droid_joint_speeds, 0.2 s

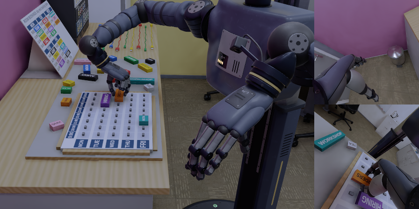R joints 55 80 -72 107 -70 99 54, 312 -393 47, 0 0 -100, -88 47 0, 15, tips 15 26 124, 15 68 125, 7 45 63, -10 42 56, -22 42 51. L joints 80 86 -54 126 81 -82 39, 440 360 276, 0 0 -100, -100 0 0, 96, tips 15 12 123, 21 -106 124, 4 -106 125, -13 -107 122, -28 -104 102. Torso joints 653. Base. Camera 790 743 638, -44 -77 -46, -88 48 3

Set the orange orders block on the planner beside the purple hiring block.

[-0.02, -0.02, -0.01, -0.02, -0.02, -0.03, -0.02, 0.99, -0.006, -0.054, 0.012, -0.009, 0.051, 0.012, 0.000, 0.000, 0.000, 0.000, 0.000, 0.000, 0.000, 0.000, 0.000, 0.00, -0.01, 0.00, 0.00, 0.00, 0.00, 0.00, 0.00, 0.000, 0.000, 0.000, 0.000, 0.000, 0.000, 0.000, 0.000, 0.000, 0.000, 0.000, 0.000, 0.000, 0.000, 0.000, 0.000, 0.000, 0.000, 0.00]
